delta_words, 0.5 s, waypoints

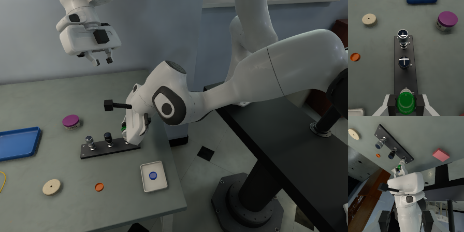R -228 338 593, 39 77 -51, 51 28 81, 45. L -155 511 450, -60 79 -12, -19 0 98, 25. Camera 606, 2 71 71, 100 -3 0

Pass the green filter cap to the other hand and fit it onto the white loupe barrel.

R right 0 L down 4 tipaway 0 close 25
